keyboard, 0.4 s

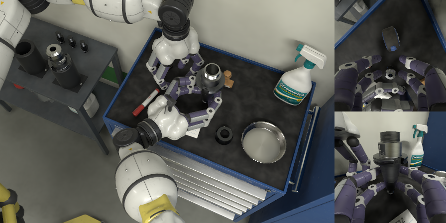R 124 952 533, 75 16 65, 66 0 -76, 54, tips 29 -39 235, 29 41 235, -29 32 233, -29 -30 233. L 17 981 627, 0 100 -1, 88 1 47, 58, tips 29 42 234, 29 -42 234, -29 -42 235, -29 42 235. Camera 1987, -1 90 43, 100 1 0

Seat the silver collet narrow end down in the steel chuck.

R> x15 L> f7 x1
